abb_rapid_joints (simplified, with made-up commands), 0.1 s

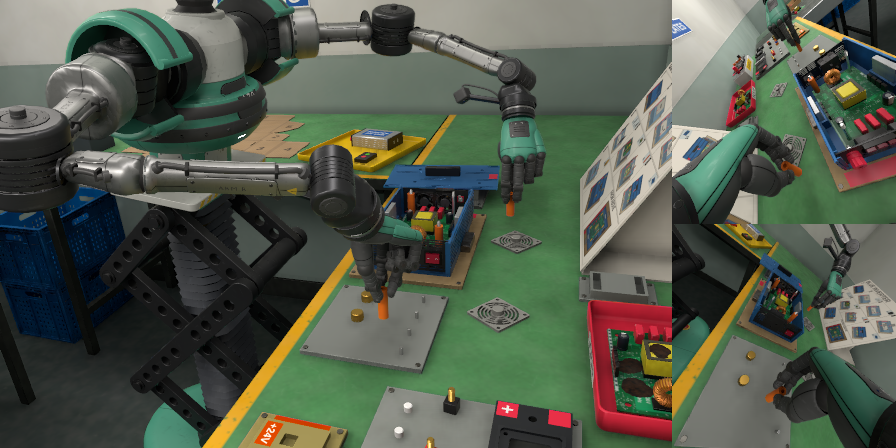R joints 76 76 -80 103 114 -58 -60, 456 -276 77, 1 -1 -100, 26 96 0, 4, tips 15 37 124, 24 56 126, 6 56 126, -10 41 57, -21 41 52. L joints 96 37 -103 71 124 -53 -60, 587 119 71, 1 2 -100, -18 98 2, 5, tips 14 -38 125, 24 -58 126, 6 -57 125, -10 -41 58, -21 -40 52. Torso joints 240. Base. Camera 681 -938 492, -36 84 -41, 93 36 -8
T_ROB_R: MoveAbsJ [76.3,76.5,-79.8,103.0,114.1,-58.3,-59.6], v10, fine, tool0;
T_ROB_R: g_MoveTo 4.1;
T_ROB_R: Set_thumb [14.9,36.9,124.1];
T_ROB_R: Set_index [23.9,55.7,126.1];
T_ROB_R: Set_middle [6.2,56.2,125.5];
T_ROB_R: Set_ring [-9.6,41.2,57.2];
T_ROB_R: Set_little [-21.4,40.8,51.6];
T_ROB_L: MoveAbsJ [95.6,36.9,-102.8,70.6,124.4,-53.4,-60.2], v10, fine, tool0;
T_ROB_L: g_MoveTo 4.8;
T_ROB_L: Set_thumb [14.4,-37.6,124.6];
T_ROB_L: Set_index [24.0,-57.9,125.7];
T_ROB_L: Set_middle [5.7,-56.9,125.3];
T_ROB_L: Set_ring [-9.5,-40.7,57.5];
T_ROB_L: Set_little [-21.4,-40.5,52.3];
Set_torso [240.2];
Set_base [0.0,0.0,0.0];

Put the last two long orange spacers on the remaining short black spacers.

T_ROB_R: MoveAbsJ [80.4,77.3,-77.4,105.6,114.3,-63.0,-54.7], v300, fine, tool0;
T_ROB_R: g_MoveTo 0.0;
T_ROB_R: Set_thumb [16.7,51.4,118.9];
T_ROB_R: Set_index [21.9,46.8,123.0];
T_ROB_R: Set_middle [5.8,49.1,122.3];
T_ROB_R: Set_ring [-10.6,42.1,56.3];
T_ROB_R: Set_little [-21.1,40.8,51.4];
T_ROB_L: MoveAbsJ [100.7,37.9,-102.8,72.7,126.1,-57.5,-58.5], v300, fine, tool0;
T_ROB_L: g_MoveTo 0.0;
T_ROB_L: Set_thumb [15.7,-48.0,121.5];
T_ROB_L: Set_index [22.7,-51.7,123.8];
T_ROB_L: Set_middle [5.5,-52.4,123.3];
T_ROB_L: Set_ring [-10.5,-41.6,56.9];
T_ROB_L: Set_little [-21.1,-40.4,52.3];
Set_torso [241.1];
Set_base [-0.1,0.0,0.0];
